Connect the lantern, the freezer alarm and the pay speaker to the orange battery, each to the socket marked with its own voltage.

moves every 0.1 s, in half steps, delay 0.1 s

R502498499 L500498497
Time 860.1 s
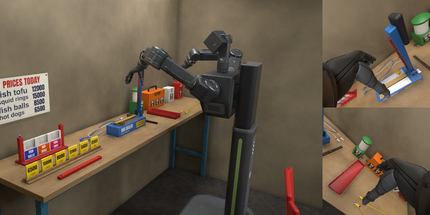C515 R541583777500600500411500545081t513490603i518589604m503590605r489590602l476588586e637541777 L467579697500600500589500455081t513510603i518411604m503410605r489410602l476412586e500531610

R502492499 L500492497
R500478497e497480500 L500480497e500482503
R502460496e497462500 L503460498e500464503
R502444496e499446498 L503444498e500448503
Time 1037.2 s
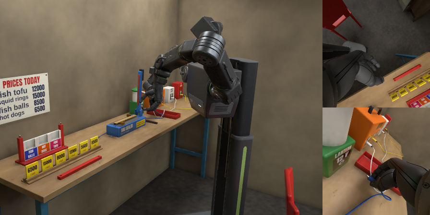C515 R493638763493600504552500585007t513529604i519549605m507548605r491536547l482536543e531536729 L488578559422561513445423532026t512480605i520441605m505442605r491466556l482467550e546512503

hold
R502500499
hold
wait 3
R485502510
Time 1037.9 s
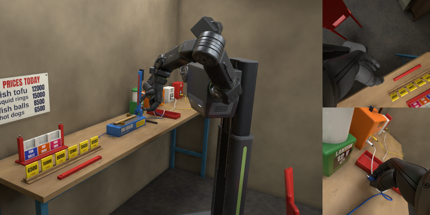C515 R493638763493600504552500585007t513529604i519549605m507548605r491536547l482536543e531537729 L488578559422561513445423532026t512480605i520441605m505442605r491466556l482467550e546512503

R466508522499498498500
R444514535498496496500i498489496
R433514540498496496500
R438510538498498496500
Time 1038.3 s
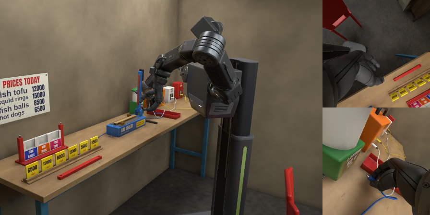C515 R485640768495600503551500586007t513529604i519549605m507548605r491536547l482536543e529545730 L488578559422561513445423532026t512480605i520441605m505442605r491466556l482467550e546512503

R452504529
R472500516
hold
hold
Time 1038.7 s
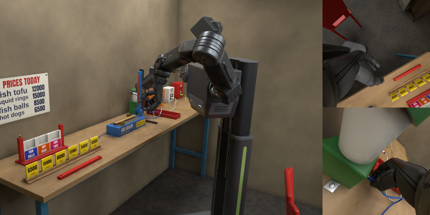C515 R479641772496600502551500586007t513529604i519549605m507548605r491536547l482536543e527551731 L488578559422561513445423532026t512480605i520441605m505442605r491466556l482467550e546512503

hold
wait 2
R498498501501498502500
R494498501501496502500
R492498502
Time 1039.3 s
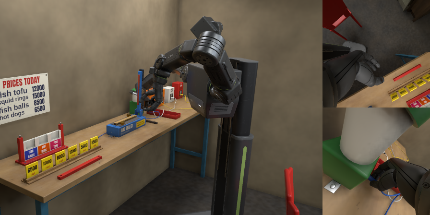C515 R479641772495600503550500586007t513529604i519549605m507548605r491536547l482536543e527552731 L488578559422561513445423532026t512480605i520441605m505442605r491466556l482467550e546512503

R493496504
R493496504500502500500
R494498505501504502500
R493498504502508504500
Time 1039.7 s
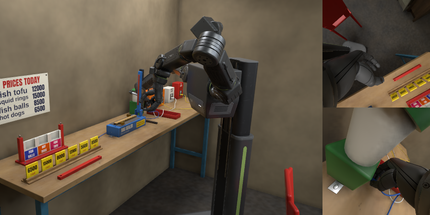C515 R477641772495600503549500587007t513529604i519549605m507548605r491536547l482536543e526553731 L488578559422561513445423532026t512480605i520441605m505442605r491466556l482467550e546512503

R495500503502512504500
R495498503
Ri499489496m498489495
hold
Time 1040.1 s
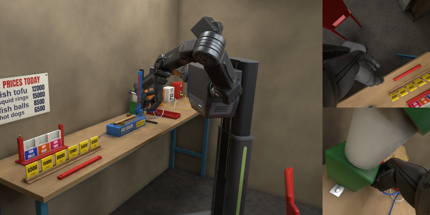C515 R476641773494600504554500584007t512529604i519549605m507548605r491536547l482536543e526555731 L488578559422561513445423532026t512480605i520441605m505442605r491466556l482467550e546512503

hold
R498498501501502502500
R496498502499506503500
R495498503500508504500
